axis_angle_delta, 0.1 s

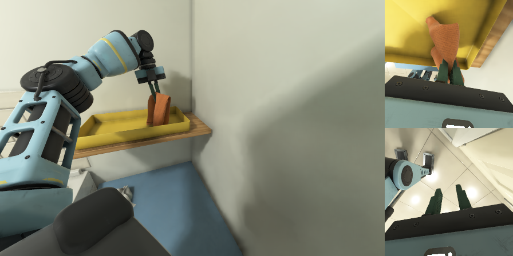R 62 -284 550, 0 0 -100, 35 -94 0, 32. L 459 508 1344, 9 -16 -98, 83 -53 16, 6. Base. Head 36 26. Camera 88 53 1473, 73 52 -44, 58 -81 0

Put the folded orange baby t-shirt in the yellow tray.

right position: 0.0 0.0 0.0
left position: -0.4 0.2 0.2; gripper: 0.4
base: 0.0 0.0 0.0
head: -0.1 0.0
